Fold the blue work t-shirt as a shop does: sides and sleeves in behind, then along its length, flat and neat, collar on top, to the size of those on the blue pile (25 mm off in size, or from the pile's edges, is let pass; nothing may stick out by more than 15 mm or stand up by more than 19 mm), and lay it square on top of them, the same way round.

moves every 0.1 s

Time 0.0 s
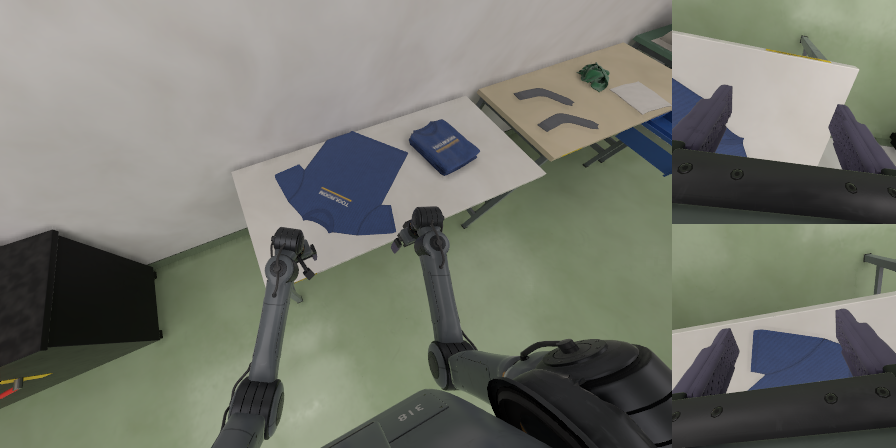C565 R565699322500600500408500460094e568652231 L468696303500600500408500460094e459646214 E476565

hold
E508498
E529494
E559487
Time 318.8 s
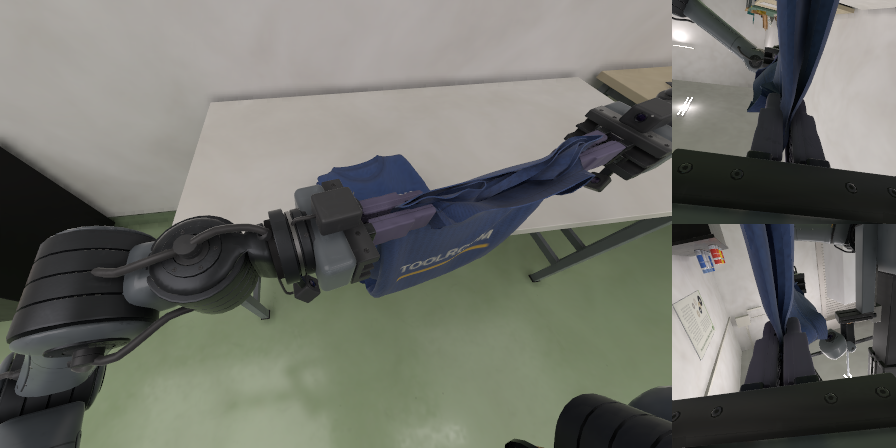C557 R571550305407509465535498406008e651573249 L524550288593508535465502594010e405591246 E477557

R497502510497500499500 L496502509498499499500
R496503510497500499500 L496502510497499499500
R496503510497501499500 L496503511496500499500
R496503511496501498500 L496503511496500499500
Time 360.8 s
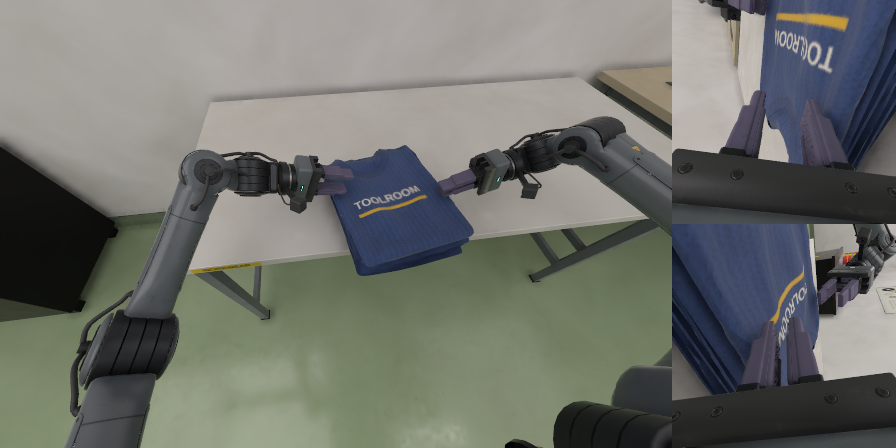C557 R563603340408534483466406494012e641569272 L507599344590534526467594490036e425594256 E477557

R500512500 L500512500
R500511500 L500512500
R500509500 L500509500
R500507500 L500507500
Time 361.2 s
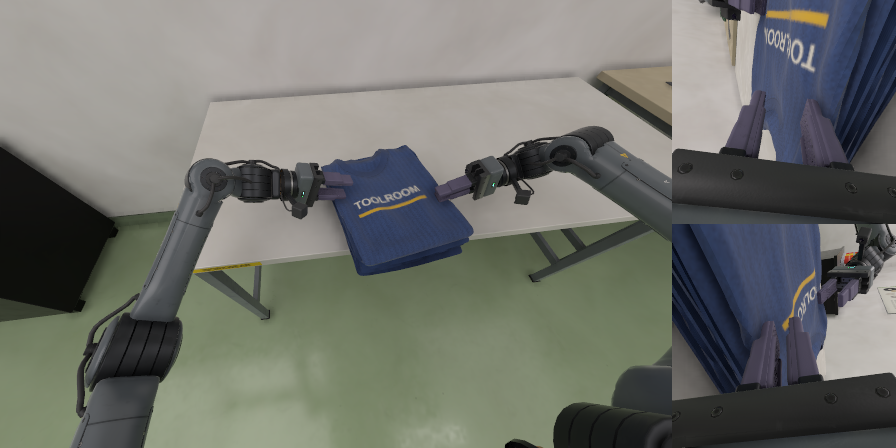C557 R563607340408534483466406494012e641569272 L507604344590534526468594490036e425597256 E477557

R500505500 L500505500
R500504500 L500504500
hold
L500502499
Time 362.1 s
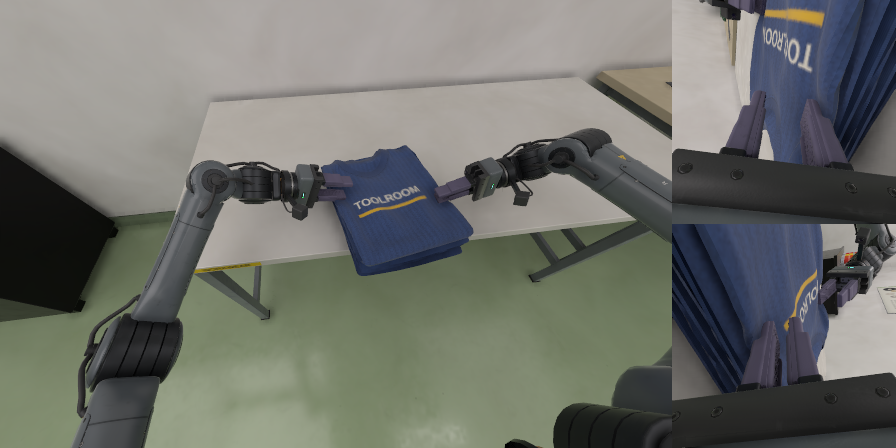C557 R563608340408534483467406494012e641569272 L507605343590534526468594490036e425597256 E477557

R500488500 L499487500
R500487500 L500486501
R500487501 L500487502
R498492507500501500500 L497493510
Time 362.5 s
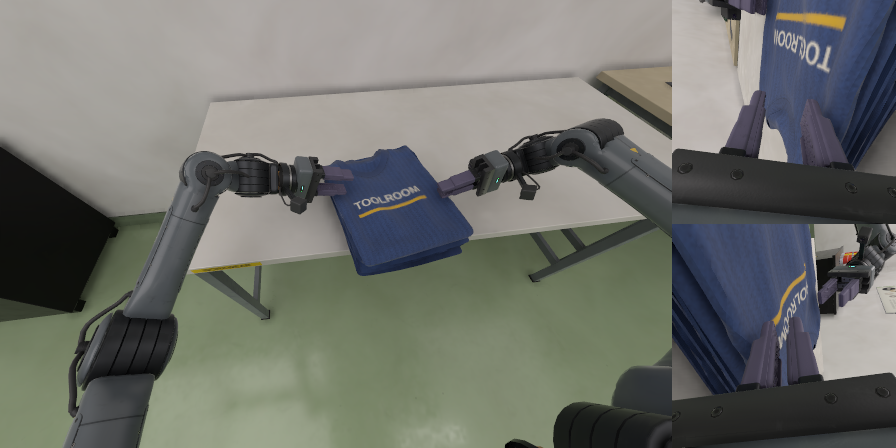C557 R563602340408534483466406494012e641569272 L507599344590534526467594490036e425594257 E477557

R495497514 L494498519
R493499519 L492499526
R493499521500501500500 L491499529
R494500519500502500500e491497511 L493500526
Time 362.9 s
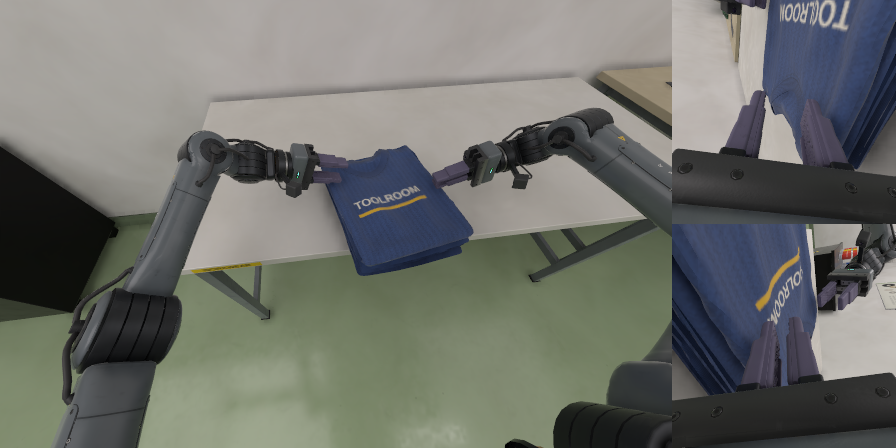C557 R560601348407534484466406495012e637568278 L504598354590534526468594490036e432581262 E477557

R495501515e494496510 L494501521
R497501509500501500500 L494501513
R499502505500501500500 L496501508
R499507502 L497507503
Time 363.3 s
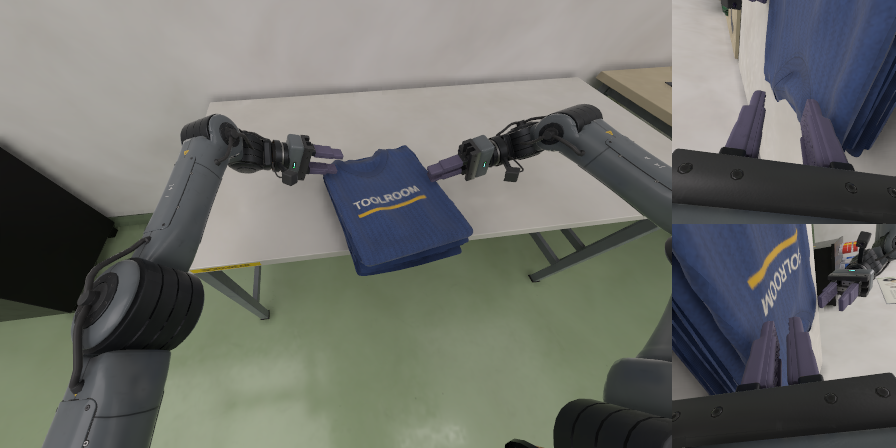C557 R559602352407534486466406495012e635567281 L502598360590534526468594491036e444568265 E477557

R499511500 L499511501e495507499
R500512499 L500513500e493510499
R500511499 L501512500e495509499
R501509500 L500509501e497506499
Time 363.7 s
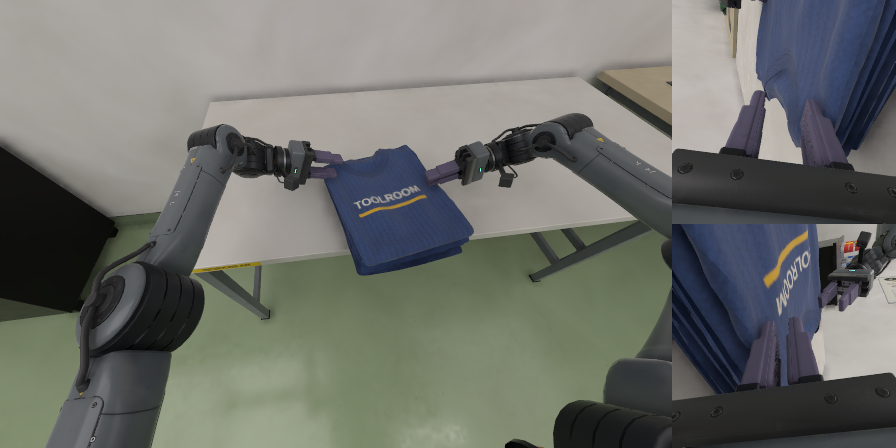C557 R559606352407534486466406495012e635568281 L502603361590534526467594490036e442572265 E477557

R501506500 L500506500e500503500
R500506500 L500505500
R500505500 L500505500
hold
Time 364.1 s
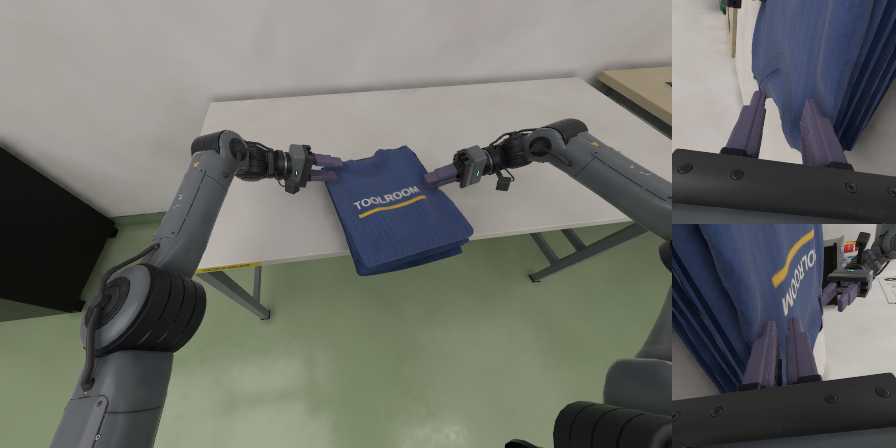C557 R559608352407534486467406495011e635569281 L502605361590534526468594490035e442573265 E477557

hold
R500503500500501499500
R500502500 L500501499
R500499499 L500498499
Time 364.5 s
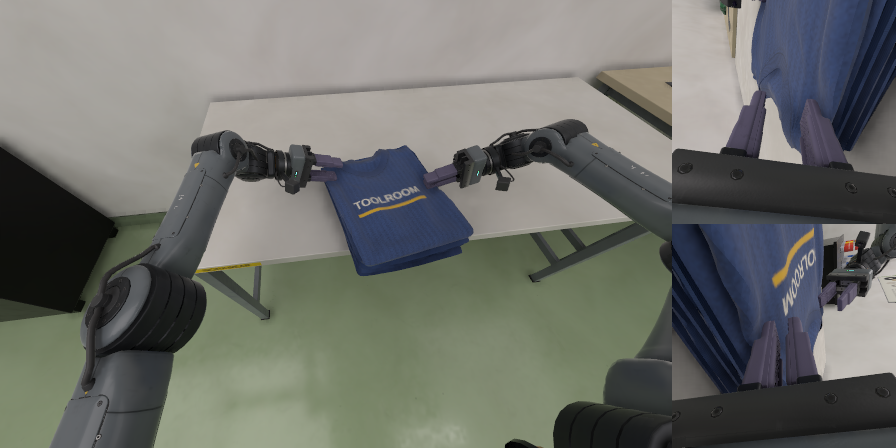C557 R559608352407534486467406495011e635569281 L502605361590534526468594490035e442573265 E477557

R500495499 L500495500
R500491500 L500490500
R500488500 L500487500
R500487500 L500487500
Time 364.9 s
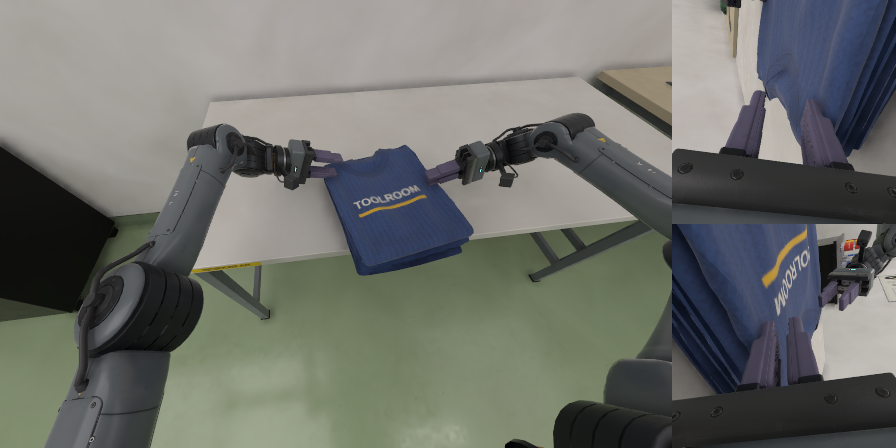C557 R559605352407534487466406495012e635568281 L502601361590534526467594490036e442571265 E477557

R500488501 L499488499
R498492507 L495492498
R495497514 L491496497
R492499519500501500500 L488498496
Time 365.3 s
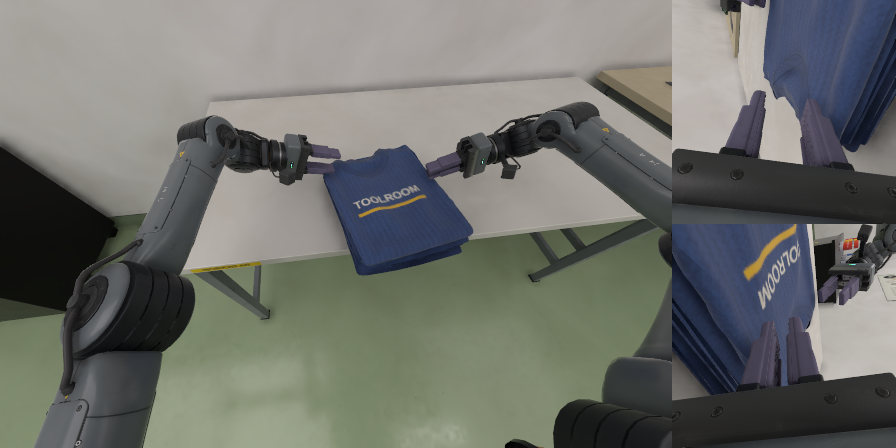C557 R558601355407534487466406495012e633567284 L500598360590534526467594490036e440570265 E477557

R492499521 L485498495
R494500519500502500500 L485499493
R495500515 L485499492
R497502509500501500500 L486499490
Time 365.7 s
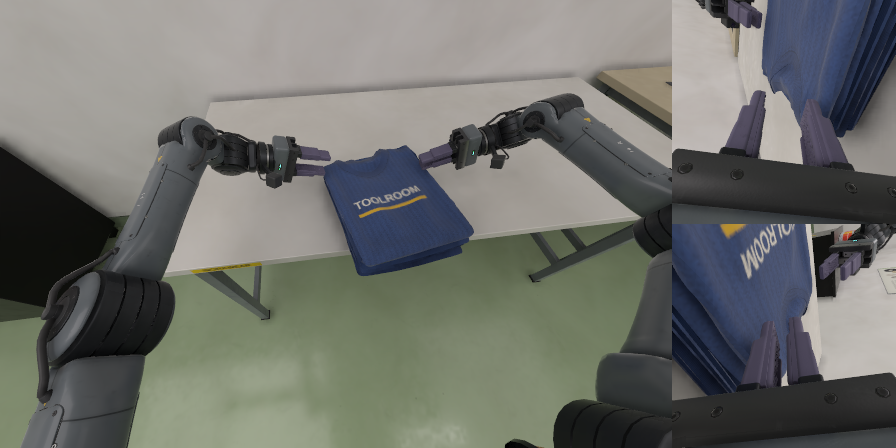C557 R555601364407534489466406496012e627566290 L493597357590534527467594490036e432572263 E477557

R498503505500501500500 L487499489
R500507502 L488500488
R500510500 L491500488
R500512499 L494501487500500499500
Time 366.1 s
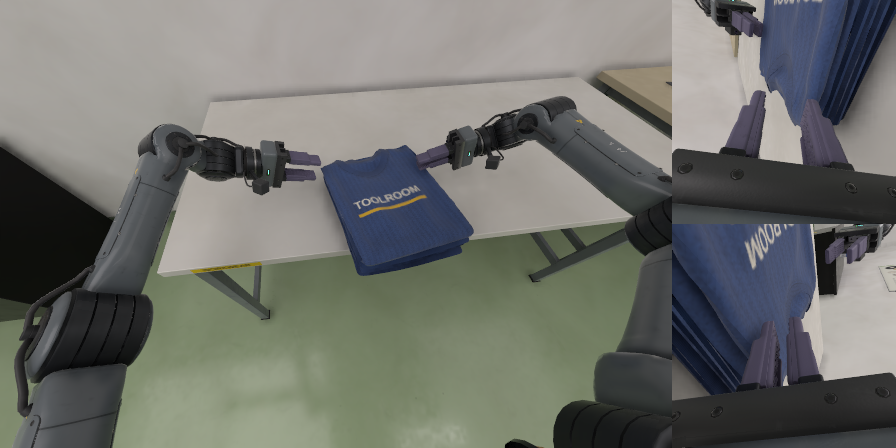C557 R554604365407534489466406496012e626567291 L488597352590534527467594490036e423579259 E477557

R500511500 L496501486501500498500
R500509500 L497502484501500498500
R500507500 L497503482500500498500
R500506500 L497504481500500498500
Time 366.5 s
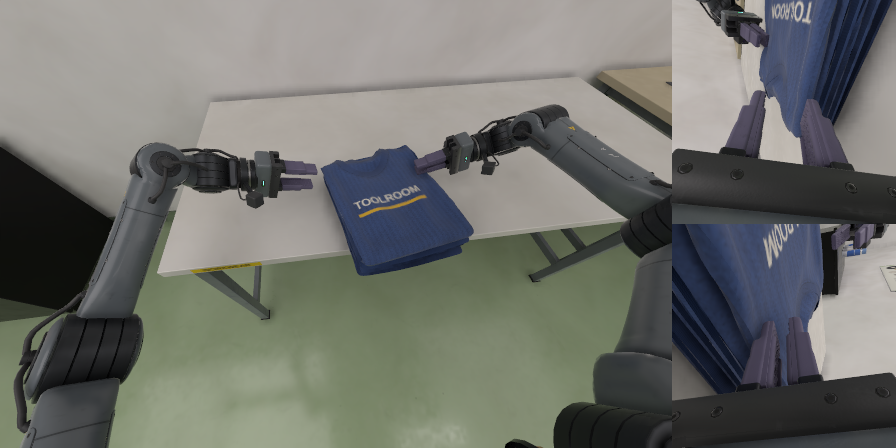C557 R554608365407534489466406496012e626569291 L486598345591532527470595491036e416589254 E477557

R500504500 L498504479501500498500
L499505478501501498500
R500503499 L500506477500501498500
L500506476500500498500
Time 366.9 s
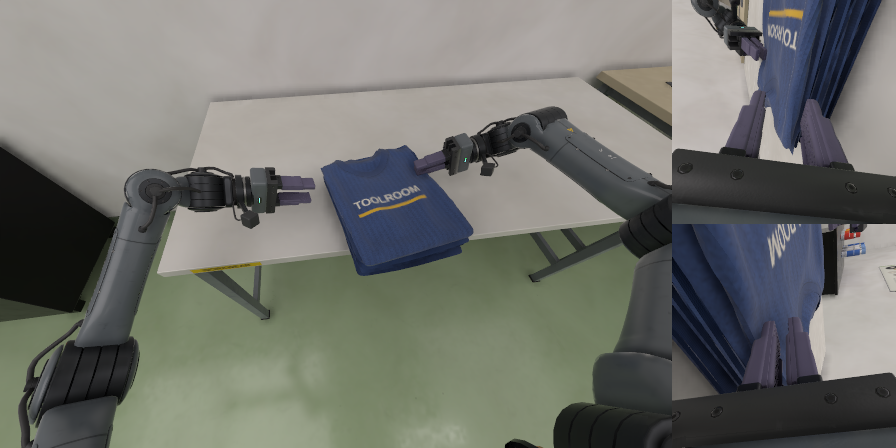C557 R554608365406534489466406496011e626569291 L486600336592529527472596492036e410599247 E477557

L500506476501500498500
R500500499 L501507476501501498500
R500496500 L502507477500501498500
R500491500 L502506478500500498500
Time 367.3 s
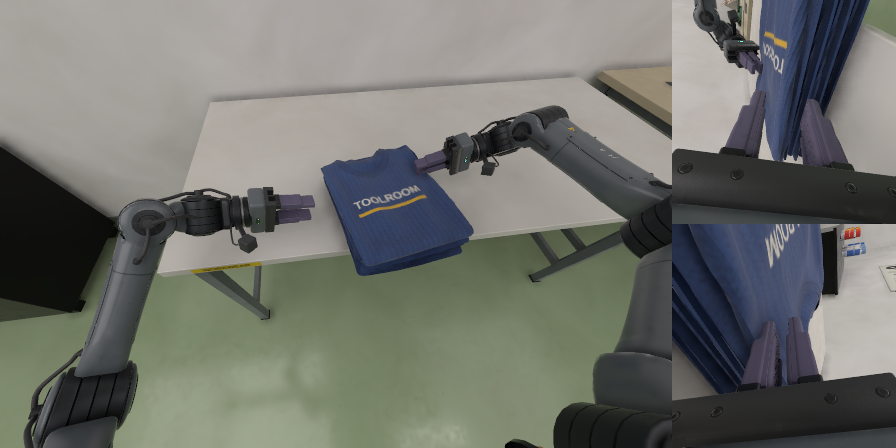C557 R555608365407534489466406496012e626569291 L486603326593526527475597493036e406609238 E477557

R500487500 L502506480e493514483
R500487500 L502505482500500499500e493510485
R500488500 L502504485
R500493500 L501503491500500499500
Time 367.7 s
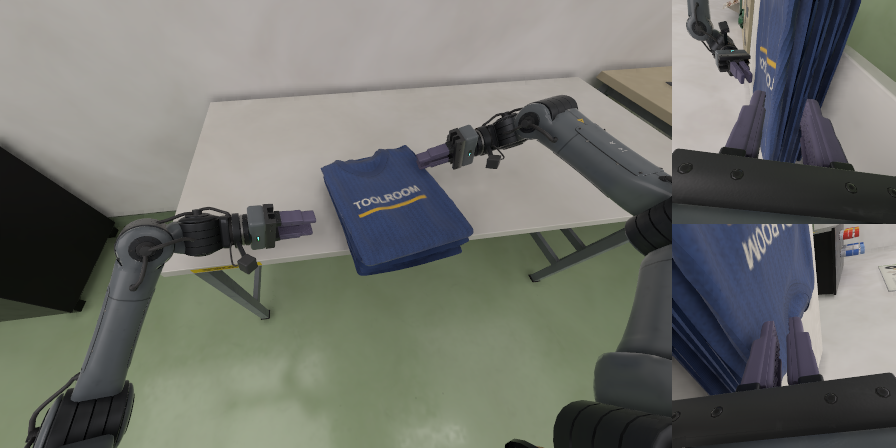C557 R555603365407534490466406496012e626567291 L487605318593525528476597493036e404614232 E477557

hold
hold
hold
R499498499501498499500 L498500499
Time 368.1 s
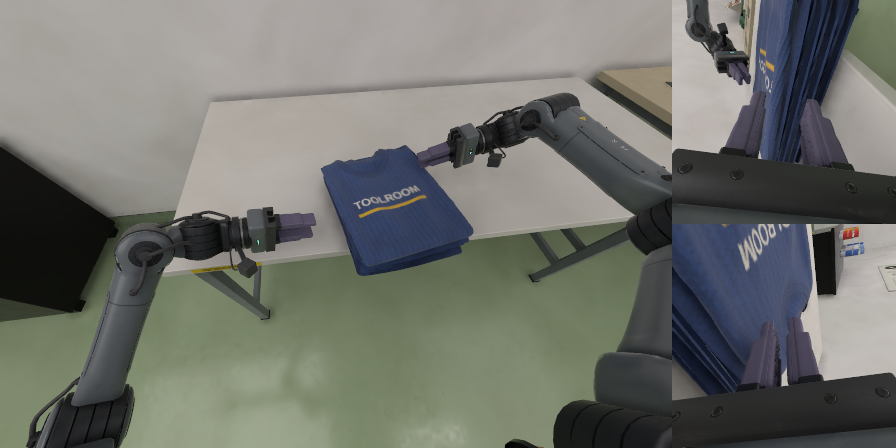C557 R555602365407534489466406496012e626567291 L487605317593524528477597493036e404615231 E477557

R498496498502497498503 L495500497500501500503
R497494498502496497500 L493500496
R496494498503495497505 L492499496
R496493498503495497500 L492499495
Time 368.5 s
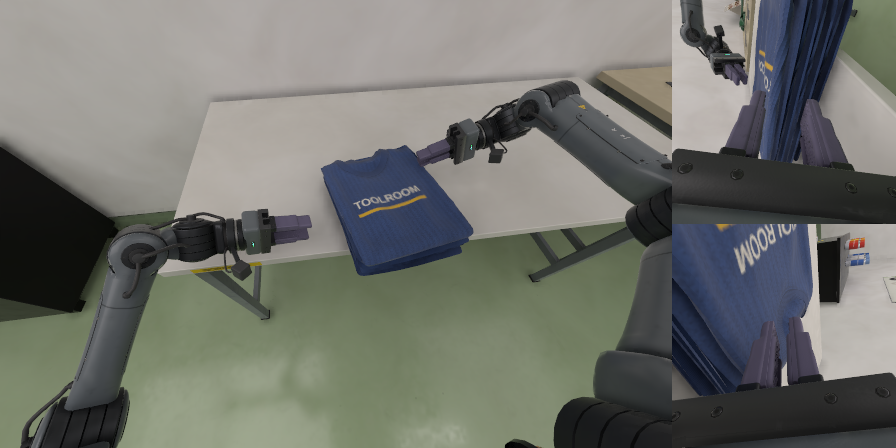C557 R553599364409538485463408491012e623562293 L485605315593524527477597493037e402615229 E477557

R496494497503495496508 L492499495500500500504
R496493497503494496500 L492499495
R495493496503493496503 L491499494
R493493496503493496500 L490499494
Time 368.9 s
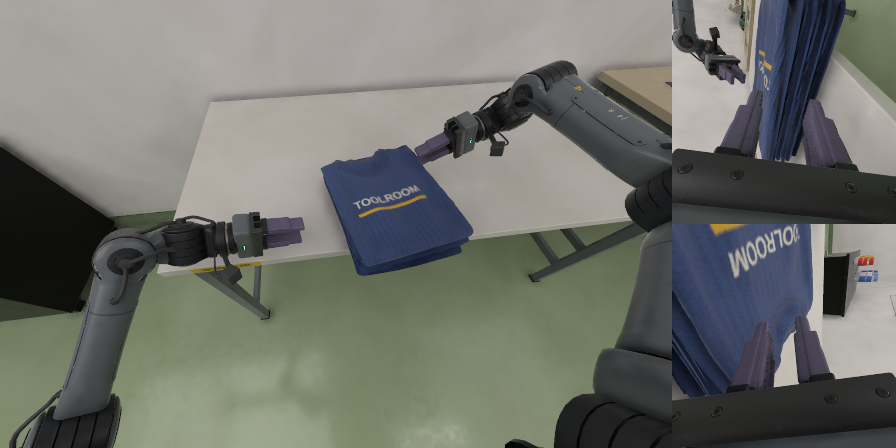C557 R552596363413544479459410483023e618556296 L481605313593524527477597493041e400615227 E477557

R493494496503494496500 L489499494500500500503
R493494495504494495500 L489499494
R493495495504493495506e488481502 L489498493
R492496495504492495500 L488498492
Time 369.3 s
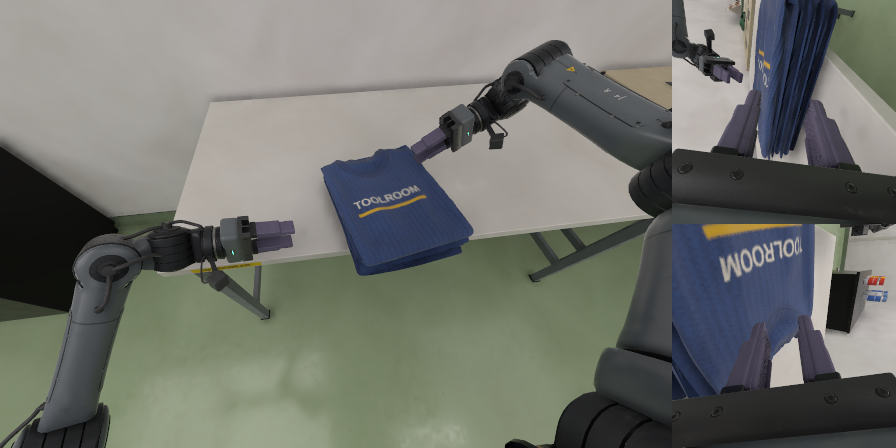C557 R549594361418551474455415474029e613548298 L476604310593524527477597493044e397615224 E477557

R491497494504492495503 L487498492500500500503
R489498493504491494500 L486498493
R489500493505491494505 L486498492
R487500493506490493500 L486498492
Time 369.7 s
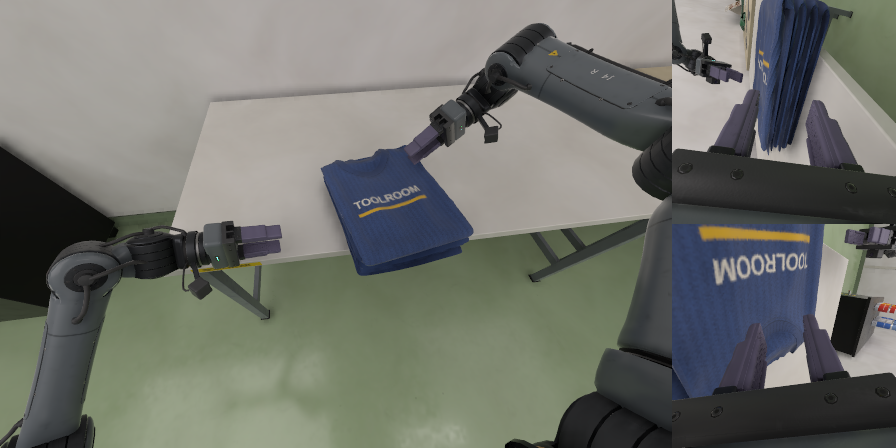C557 R544593358427560467452421462037e606541299 L470603306593524527477597493047e394614220 E477557

R486500491506489492505 L485498492501500500506
R484499491506488492500 L484498491501500501500
R483500490506488492505 L482498490502499502504
R481500489506488492500 L481496490503498504500e484490482
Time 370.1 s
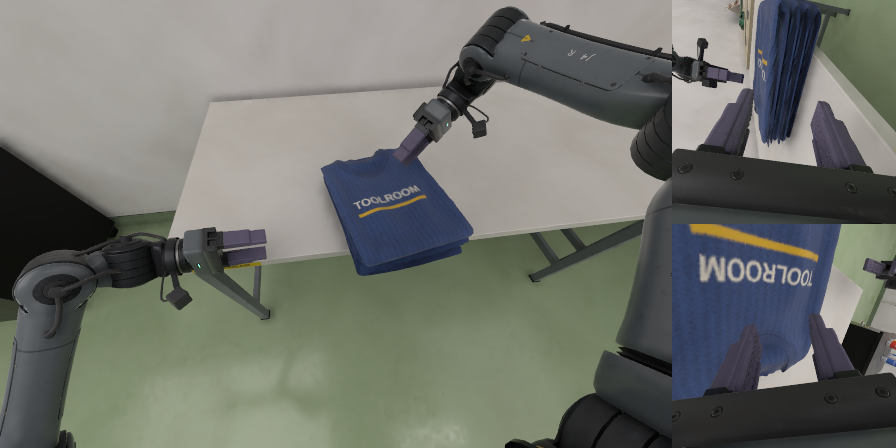C557 R537593354441571462451431446047e595532300 L463602303592525529475597495057e390613214 E477557

R480501489506488492505 L480496489504498505504e480484479
R479500488507487492500 L477495488504498505500e483486478
R478500488507487492505 L475494487504498505505
R478500488507488492500 L474494486505498505500
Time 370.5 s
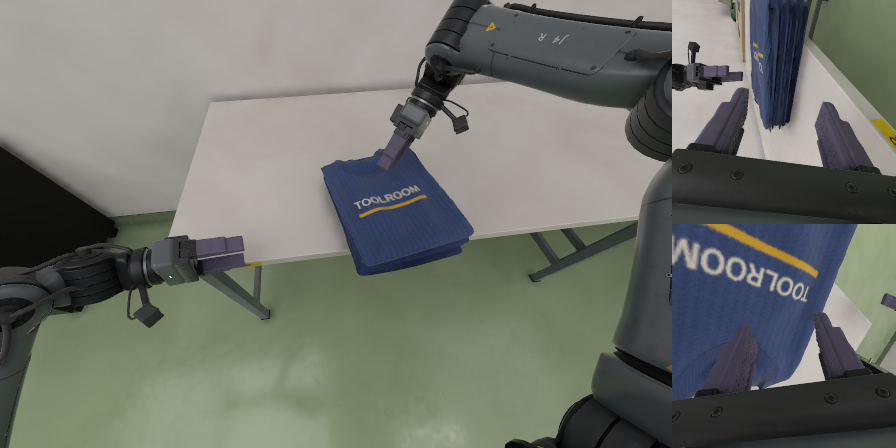C557 R528593349458581460456443431057e584525299 L453600297589530534468595500066e383607205 E477557

R479500488507488492506e470489498 L474494486505498505504
R479500488507487492500 L473494486504498505500
R479500489506487491504 L472494486504498505504
R479500489507487491500 L473493486505498505500
